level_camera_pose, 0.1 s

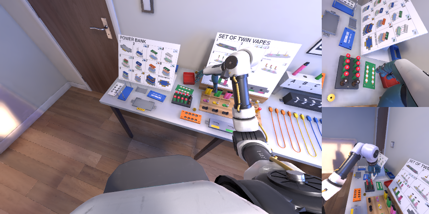R 242 455 450, 4 100 -2, -69 5 72, 96, tips 15 -12 123, 21 106 124, 4 106 125, -13 107 122, -28 104 102. Base. Head -6 54. Camera 637, 0 83 56, 100 0 0
R561614363504600498431505572096t500500500i500500500m500500500r500500500l500500500 B500500500 E500500

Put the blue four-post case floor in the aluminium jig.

R553617362502600499429503570096
